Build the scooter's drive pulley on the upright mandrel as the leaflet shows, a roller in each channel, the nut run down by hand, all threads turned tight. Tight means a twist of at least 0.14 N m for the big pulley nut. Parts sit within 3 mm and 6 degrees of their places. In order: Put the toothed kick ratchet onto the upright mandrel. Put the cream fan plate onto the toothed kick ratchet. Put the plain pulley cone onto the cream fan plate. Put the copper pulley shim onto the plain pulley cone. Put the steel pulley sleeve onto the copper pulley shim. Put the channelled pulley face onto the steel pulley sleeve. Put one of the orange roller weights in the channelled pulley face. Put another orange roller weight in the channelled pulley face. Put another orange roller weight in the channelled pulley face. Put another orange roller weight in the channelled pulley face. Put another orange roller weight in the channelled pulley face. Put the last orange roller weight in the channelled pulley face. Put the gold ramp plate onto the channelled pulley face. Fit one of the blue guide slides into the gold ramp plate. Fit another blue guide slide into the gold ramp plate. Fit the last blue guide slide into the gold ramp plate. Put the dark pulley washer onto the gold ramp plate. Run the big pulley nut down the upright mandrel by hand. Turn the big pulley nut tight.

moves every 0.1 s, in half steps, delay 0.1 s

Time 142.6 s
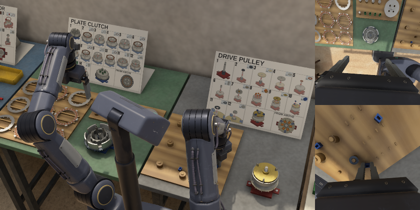C544 R537856521500600500586500551014e516740471 L407773548500600500593500462110e395737474

R502464496500498500500
R519444482500488500500
R538436465500476500500
R557434450500470500500
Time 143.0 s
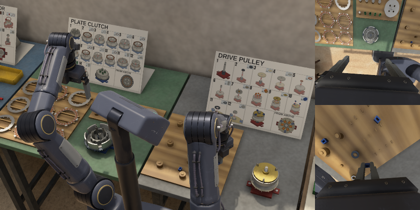C544 R540847518500600500583500556014e517738466 L407773548500600500593500462110e395737474

R570440440500470500500e552478418
R575444433500470500500e554484414
R577446429500470500500
R581450428499470498500
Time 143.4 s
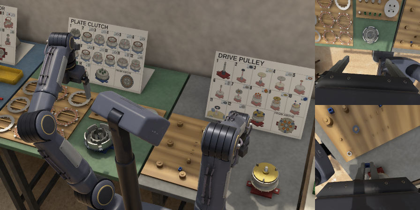C544 R554835506500600501568500573014e529733448 L407773548500600500593500462110e395737474

R579456430499470498500
R576462432499470498500
R567472439499472498500
R551488455499470498500
